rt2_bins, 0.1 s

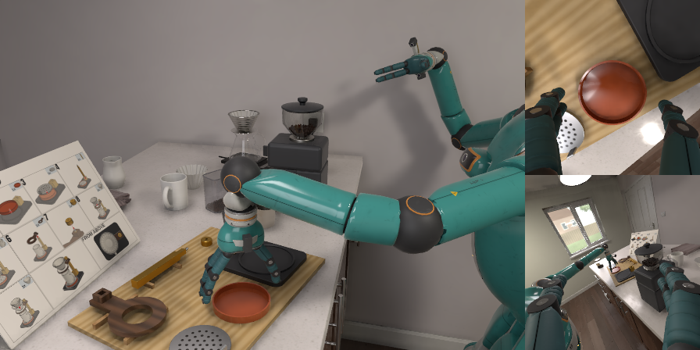R 400 -195 391, 26 96 -7, 92 -27 -30, 126, tips 0 -75 146, 12 74 147, -12 74 147. L 512 553 62, 5 -4 -100, -64 -77 0, 126, tips 0 75 145, 12 -74 147, -12 -74 147. Base. Camera 107 1200 579, 45 -82 -35, -88 -48 -1

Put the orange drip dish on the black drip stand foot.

0 128 128 128 128 128 128 0 128 128 128 128 128 128 128 128 128 128 128 122 128 128 128 0 128 128 128 128 128 128 128 128 128 128 128 128
